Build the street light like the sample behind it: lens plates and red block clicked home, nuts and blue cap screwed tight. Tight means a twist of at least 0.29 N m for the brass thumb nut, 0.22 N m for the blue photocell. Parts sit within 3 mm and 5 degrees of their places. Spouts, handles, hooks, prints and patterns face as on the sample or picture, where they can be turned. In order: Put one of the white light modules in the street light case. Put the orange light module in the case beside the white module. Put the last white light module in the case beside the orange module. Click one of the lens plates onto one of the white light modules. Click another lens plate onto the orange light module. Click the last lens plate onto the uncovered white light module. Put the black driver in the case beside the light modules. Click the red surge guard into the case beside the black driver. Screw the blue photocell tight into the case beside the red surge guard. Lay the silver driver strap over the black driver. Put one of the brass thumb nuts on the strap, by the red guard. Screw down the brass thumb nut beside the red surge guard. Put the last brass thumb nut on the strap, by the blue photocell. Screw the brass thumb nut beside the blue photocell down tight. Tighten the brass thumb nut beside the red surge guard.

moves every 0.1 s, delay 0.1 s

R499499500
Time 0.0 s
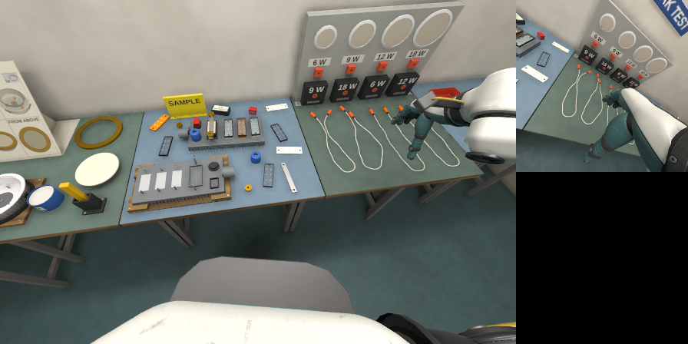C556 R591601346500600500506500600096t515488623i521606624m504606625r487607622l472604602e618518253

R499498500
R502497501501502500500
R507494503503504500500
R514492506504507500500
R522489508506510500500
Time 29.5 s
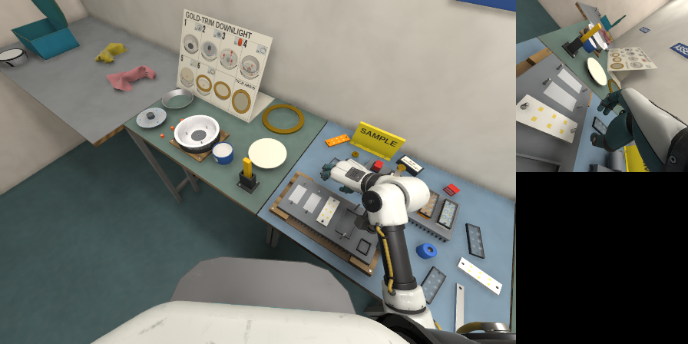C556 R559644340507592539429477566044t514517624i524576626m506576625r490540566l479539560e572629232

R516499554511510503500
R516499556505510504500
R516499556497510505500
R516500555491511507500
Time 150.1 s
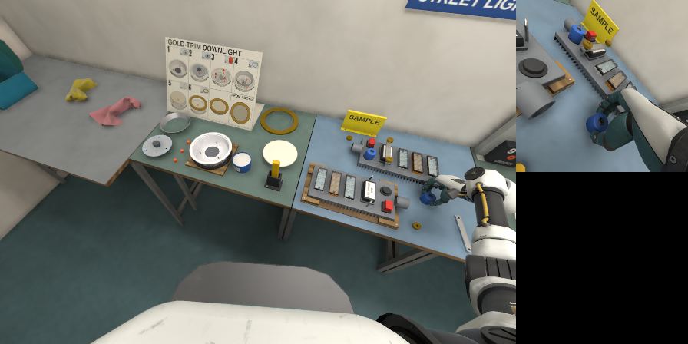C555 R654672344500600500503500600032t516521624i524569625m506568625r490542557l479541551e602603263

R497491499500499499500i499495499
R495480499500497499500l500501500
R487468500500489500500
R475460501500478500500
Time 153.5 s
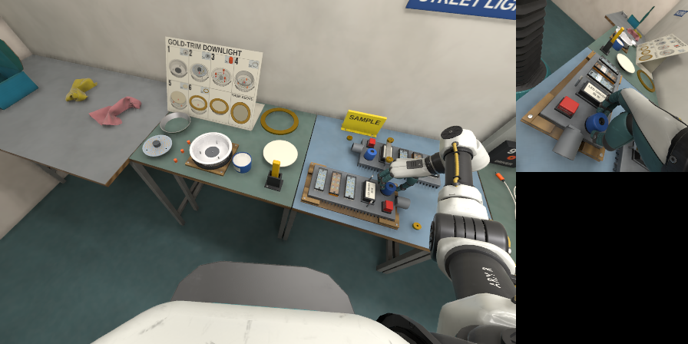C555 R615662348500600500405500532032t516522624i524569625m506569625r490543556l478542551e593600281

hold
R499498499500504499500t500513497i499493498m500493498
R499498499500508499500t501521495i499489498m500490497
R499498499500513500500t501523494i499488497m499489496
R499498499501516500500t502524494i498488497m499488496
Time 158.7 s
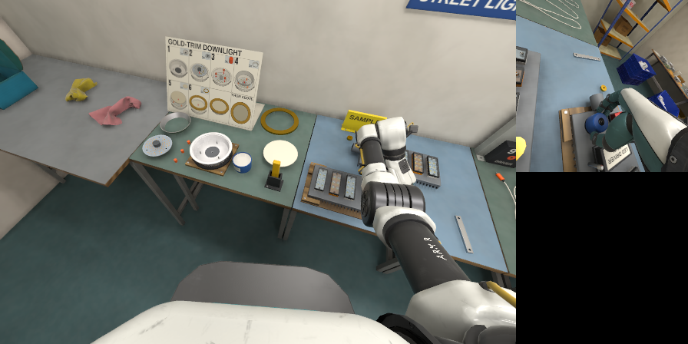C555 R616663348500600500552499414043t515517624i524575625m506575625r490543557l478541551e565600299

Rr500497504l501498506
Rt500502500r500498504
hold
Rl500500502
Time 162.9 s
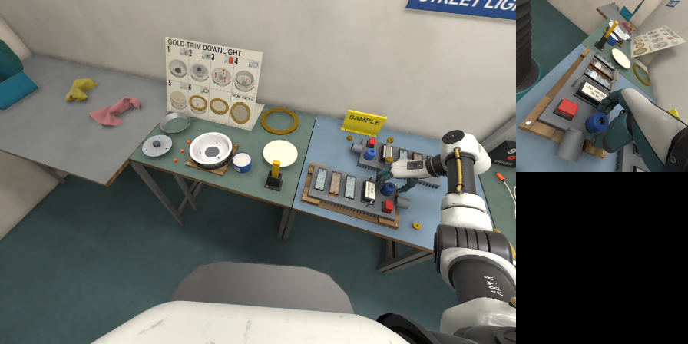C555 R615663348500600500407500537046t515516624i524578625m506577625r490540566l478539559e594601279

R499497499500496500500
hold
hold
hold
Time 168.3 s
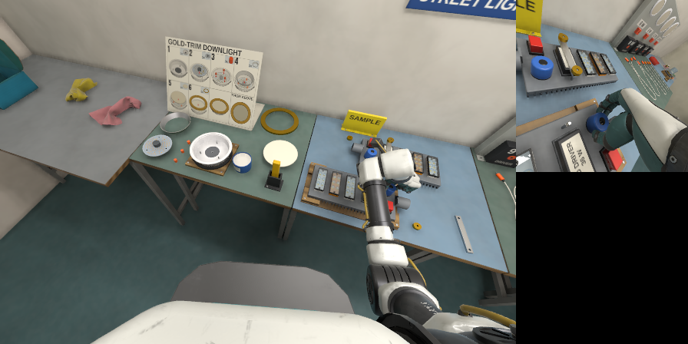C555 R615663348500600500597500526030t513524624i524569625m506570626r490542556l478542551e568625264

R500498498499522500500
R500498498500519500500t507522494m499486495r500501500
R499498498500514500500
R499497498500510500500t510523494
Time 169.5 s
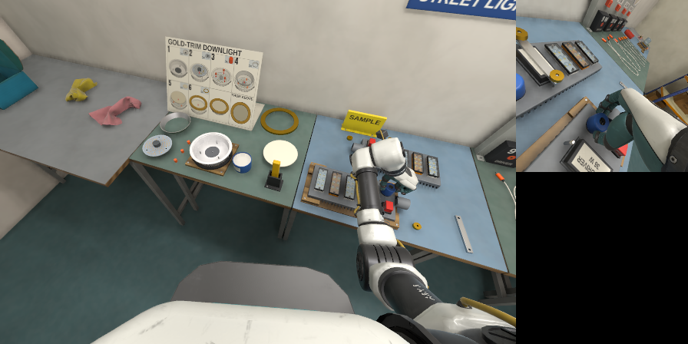C555 R616663348500600500600500492030t511524624i524568625m507570626r490543556l478542551e564622274

Rt511521494i498490498m499487495
Rt505510498i499496499m499494498
Rt500499500i500501500m500501500
Rt500497500i500503500m500503500
Rt501496500i500505500m500504500
Rt502493500i500508500m500507500r500498502l500499501
Rt503495500i499507500r500498506l501498505
Ri499504500m500503499r500500505l500498504
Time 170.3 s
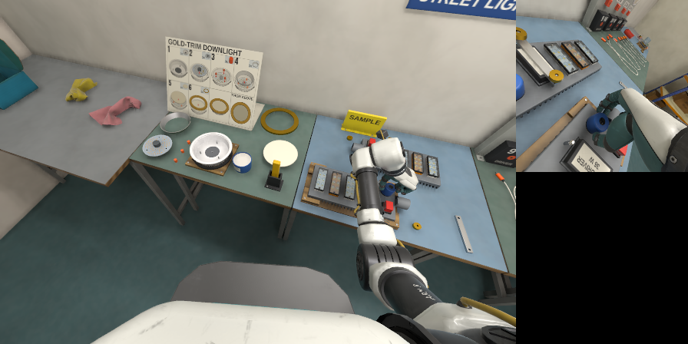C555 R616663348500600500600500491043t512517624i525575625m506576626r490541557l478541551e564622274

Rt502500500r500500503l501498504
Rr500500502l500499504
Rr500500502
Rr500500502l500501503
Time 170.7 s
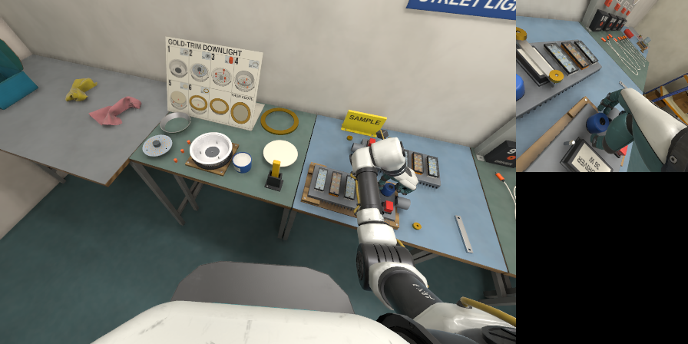C555 R616663348500600500600500491046t514516624i524577625m506578625r490541562l479539556e564622274

Rr500500502l501500502
Rr500500502
R499494499
R501483498r500499501
R505473495r500499501
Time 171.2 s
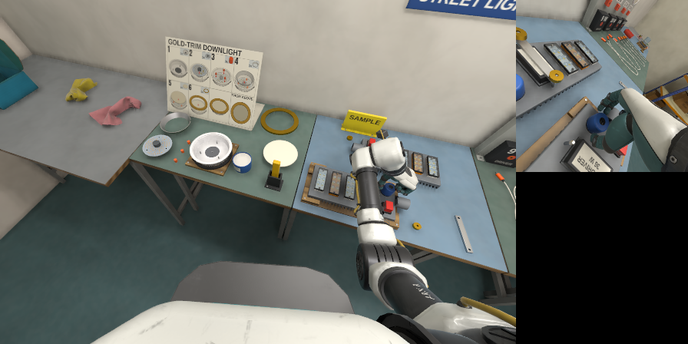C555 R615663348500600500600500491046t514516624i524577625m506578625r490541565l479539560e564622274

R512473490
R517481487
R514494489
R507503494
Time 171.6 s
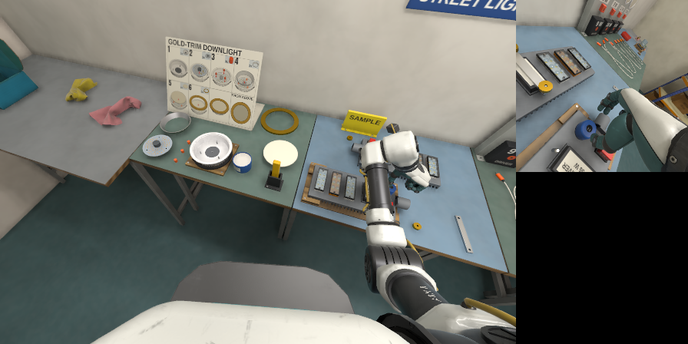C555 R620654346500600500600500491046t514516624i524577625m506578625r490540566l479539560e569621272

hold
hold
hold
hold
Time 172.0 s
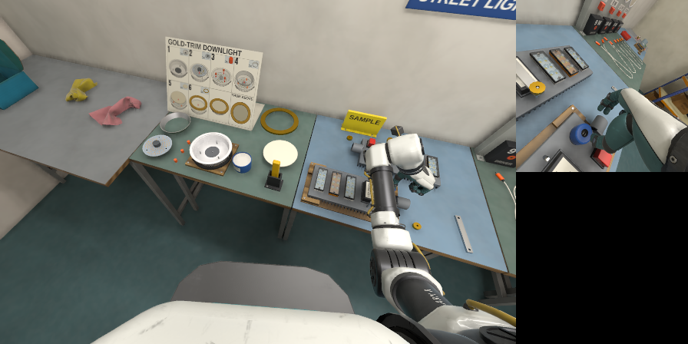C555 R622655344500600500600500491046t514516624i524577625m506578625r490540566l479539560e571621271

hold
hold
R500499499
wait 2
R499498500
hold
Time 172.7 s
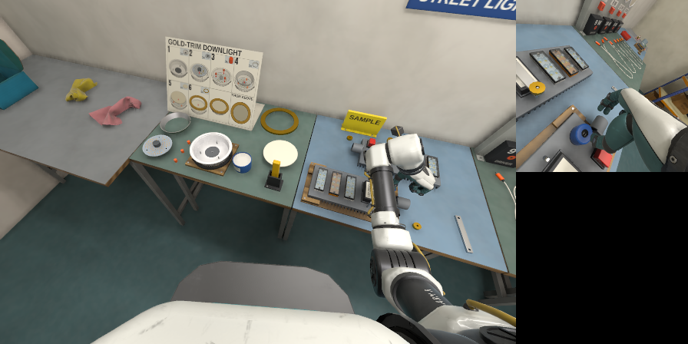C555 R622656344500600500600500491046t514516624i524577625m506578625r490540566l479539560e571621271

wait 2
Rt501498501i500503501m500498500
Rt501491502i498511502m499487494
Rt500482501i495519501m499472477
Rt500476499i493521499m500469458
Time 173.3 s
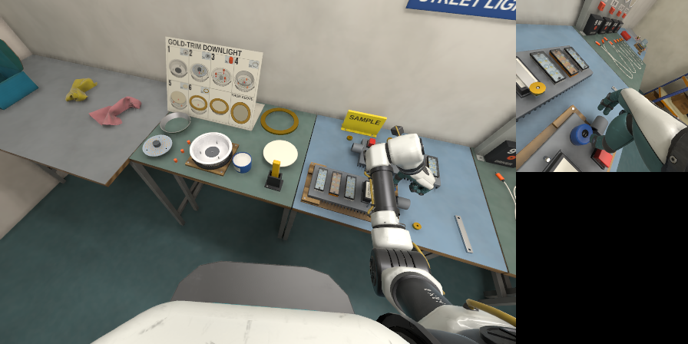C555 R622656344500600500600500491049t515513625i523581626m506574624r490540566l479539560e571621271

Rt500480498i496517497m499482461
Ri498510497m501494474
Ri497504498
Rm501499495
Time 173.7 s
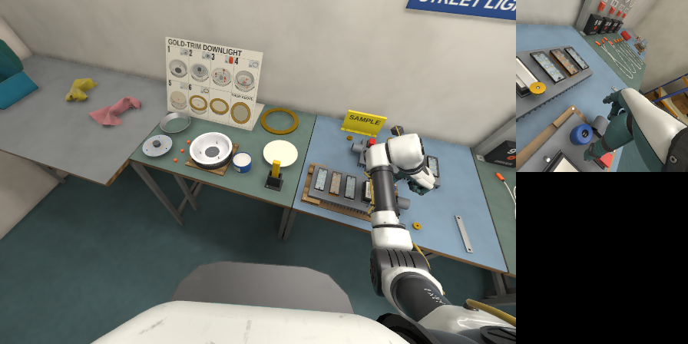C555 R622656344500600500600500491070t515489623i518604624m506545579r490540566l479539560e571621271

Ri498501500m500499498
hold
Rt500504501i500496501
R503496496502500498500t500515501i500482499
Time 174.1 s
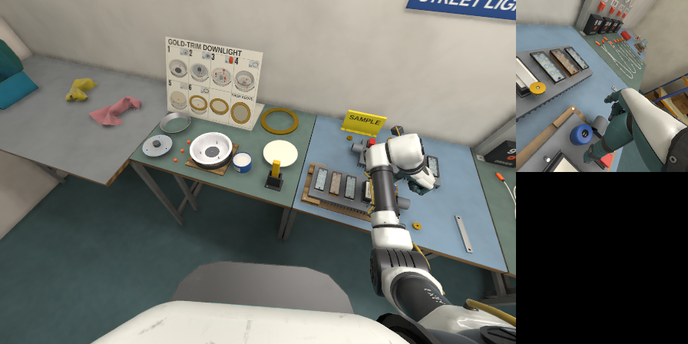C555 R622656344500600500600500491071t515488623i515606624m506544575r490540566l479539560e571621271

R509493491505500494500t500515500i500483498
R517492484509501490500t500513497i500486492
R523494479511502488500t500509491i501487484
R527495477512502487500t501512483i501489486
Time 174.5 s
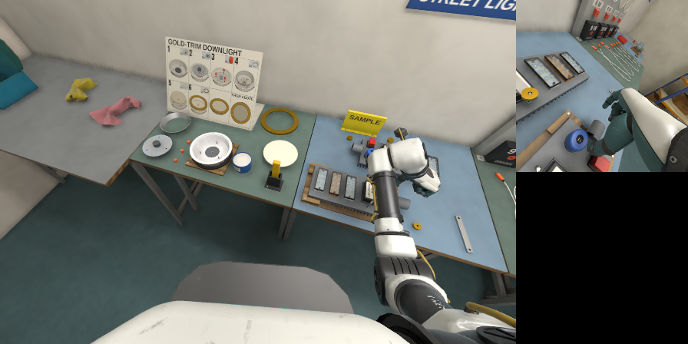C555 R626654342507600506599494490046t515504623i515587621m506544575r490540566l479539560e573623266

R528497477512502488500i501490491
R528499478510502490500t501511491i501491498
R528501478508502492500t501511497i501495500
R529502479505502495500t501507499i501495500
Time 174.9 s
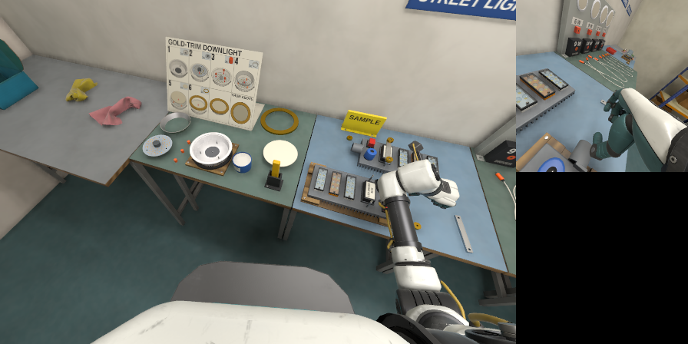C555 R637653334523595520597480485026t516517607i517572608m506544575r490540566l479539560e581624251

R529503479503502498500t500502499
R530504480500502501500i500498500
R530506480498502503500t499500500
R530507481495502506500t500499500i500499500
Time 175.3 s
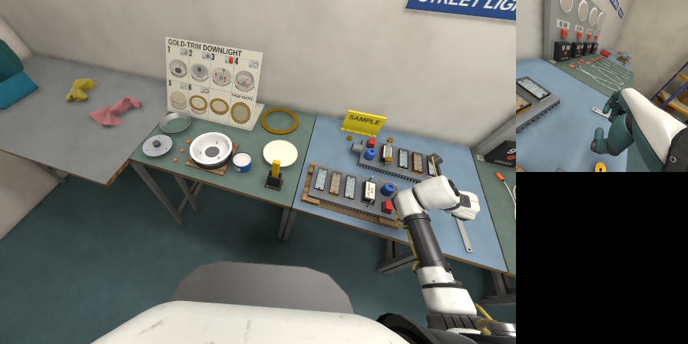C555 R649655326527593524596478482018t517523606i517568608m506544575r490540566l479539560e590620241

R530508481493502508500t501505499i501495498m500500498r500500499l500501499
R529510483491502510500t500501500i500499500m500500499r500500501l500501500
R528513484490502511500t501506499i501495498m500500498r500500499l500500499
R526517485490502512500t500501501i499503501m500500501r500500501l500500501
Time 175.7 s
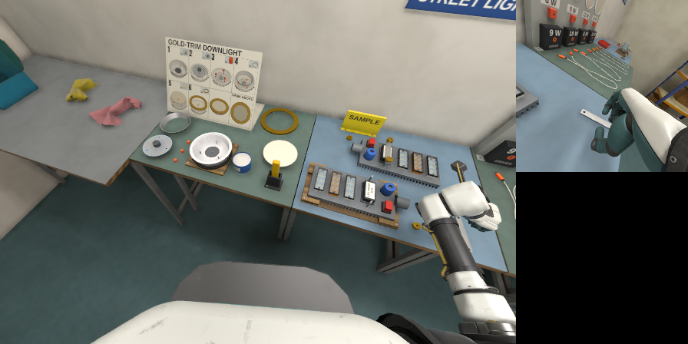C555 R661659319518597516597485481014t517525606i518565607m506543573r490540565l479539559e599613240

R524520486491501511500
R518523489492501509500
R511522493494501506500
R504517496
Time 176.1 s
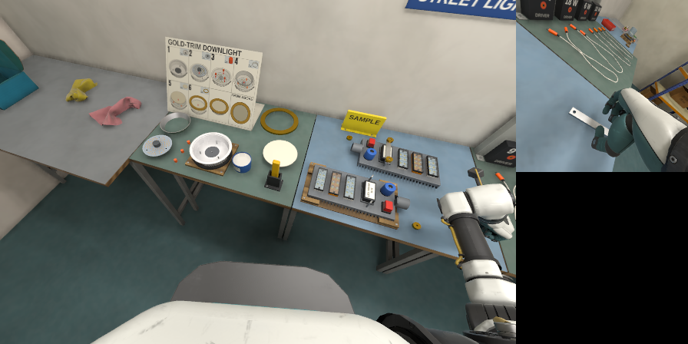C555 R670668313503600503598498480014t517527607i517568608m506543574r490540566l479539560e601610247

R501511498
R500505499
hold
hold
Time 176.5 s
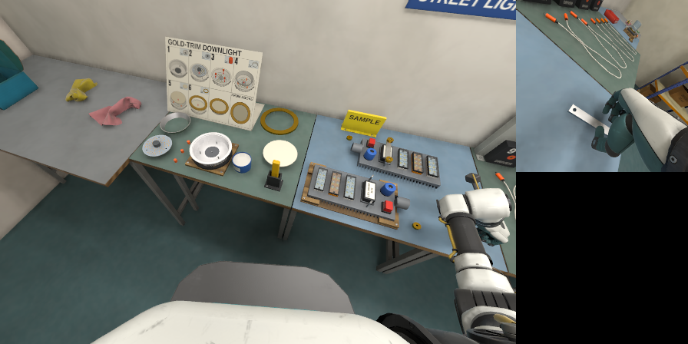C555 R672673312500600500598500479014t517526607i517568608m506543574r490540566l479539560e599611251

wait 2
R498500499499500500500
R498503499
R498511499
R499516500
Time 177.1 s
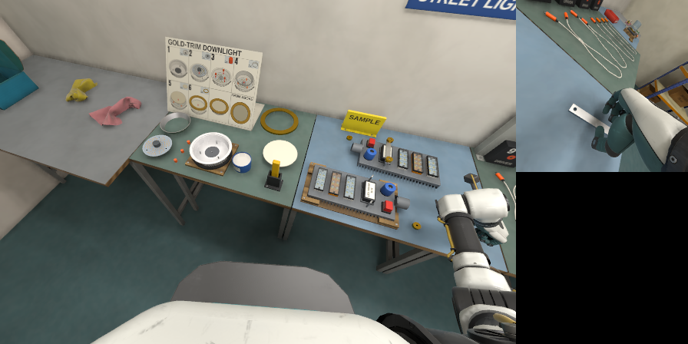C555 R671674312500600500598500479014t517526607i517568608m506543574r490540566l479539560e598612252

R499514500
R499507500
hold
hold
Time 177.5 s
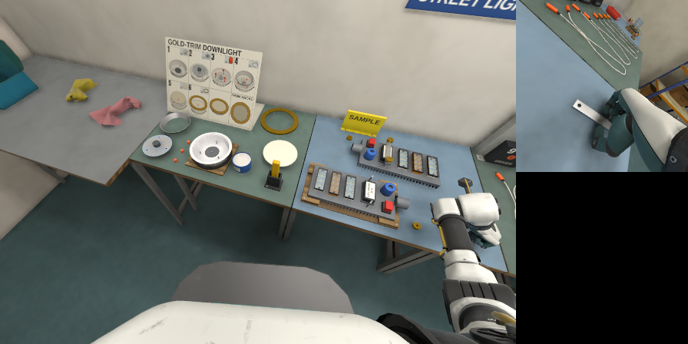C555 R672680311500600499598500479014t517526607i517568608m506543574r490540566l479539560e596613255

hold
Rt501505500i501495500
hold
hold
Rt500502500i500495500
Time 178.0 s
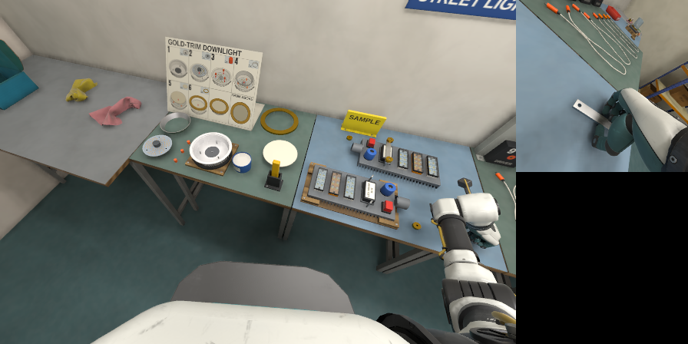C555 R671680312500600500598500479009t518530607i518565608m506543574r490540566l479539560e596613255

Ri500495500
Rt499502499i500495500
Rt500499499i500499499
Rt500502498i500498498m500500499r500500498l500500498
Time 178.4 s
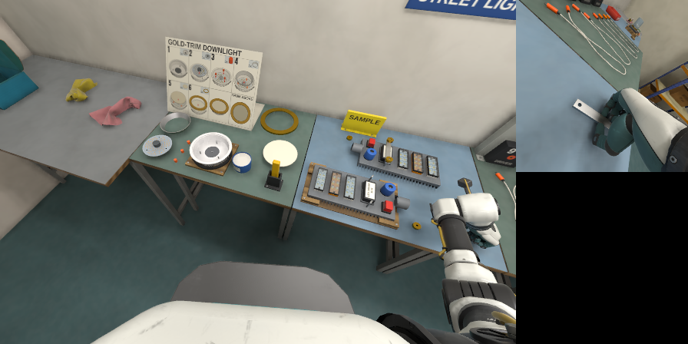C555 R672680312500600500598500479006t518531607i518560608m506543574r490540566l479539560e596613255

Rt501503498i501497498m500500497r500500497l501500497
hold
Rt500504499i501495499m500500497r500500497l501501497
Rm500500497r500500497
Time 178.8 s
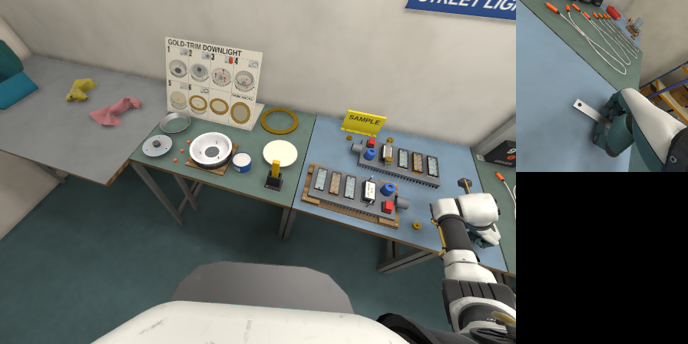C555 R671680312500600500598500479005t518532606i518561607m506543571r490540563l479539557e596613255

Rm500500497l500500498
Rm500500497r500500497l500500498
hold
R498496500m500500497r500501497l500501498
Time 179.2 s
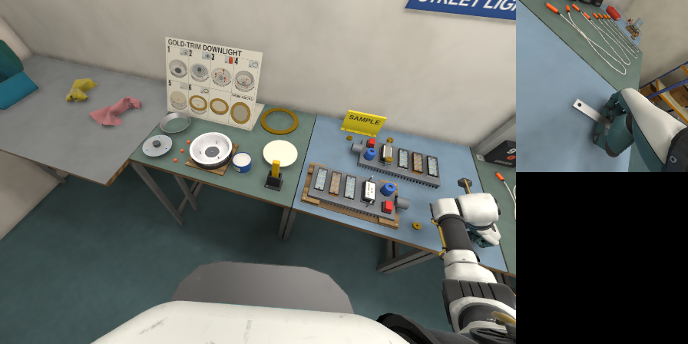C555 R672680312500600500598500479004t518532606i518560608m506543568r490540561l479540555e596613255

R494487502
R488475505500501500500m500500497r500501498l500501498
R475467511
R461465517500502500500
